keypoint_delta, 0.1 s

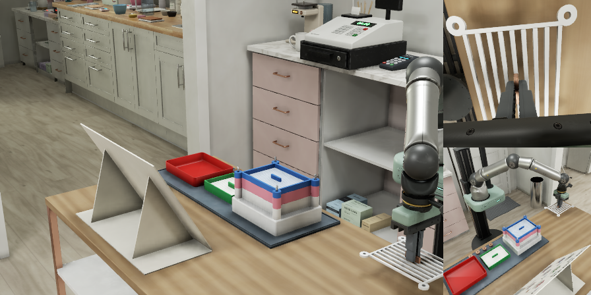R 416 711 1282, 0 100 0, -83 0 -56, 5. Base. Camera 771, -1 33 94, 100 2 0

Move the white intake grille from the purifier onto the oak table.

R508532493496500495504500501
